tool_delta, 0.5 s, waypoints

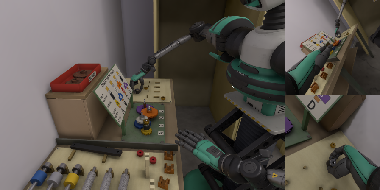R -53 526 1053, -1 100 -1, -97 -1 -24, 21, tips 15 29 124, 24 65 125, 6 65 125, -10 41 57, -22 41 52. L 178 497 445, -23 88 41, 46 47 -75, 30, tips 55 -104 74, 27 -144 97, 4 -153 102, -17 -145 98, -40 -122 85. Base. Camera 547, -2 47 88, 100 3 0

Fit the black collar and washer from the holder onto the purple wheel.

R530495426501500498484t502526491i498488497m500487495r499502499l500501499 L500500500500500500499t500500499i501501500m500501500r500500500 B500500500
